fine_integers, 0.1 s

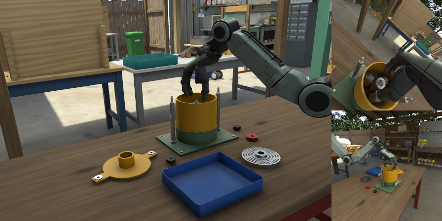R 755 16 185, 0 0 -100, 96 -28 0, 65, tips 19 14 149, 31 98 150, 8 98 150, -13 49 80. Camera 217 865 459, 60 -74 -32, -79 -62 -4
75497,1633,18527,-25107,-18834,48,6460,1934,1427,14863,3070,9803,14976,822,9790,14981,-1348,4860,7973

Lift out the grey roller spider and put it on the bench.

75547,1635,18073,-25125,-18870,-9,6436,1940,1365,14874,3078,9808,14981,826,9824,14985,-1347,4859,7983
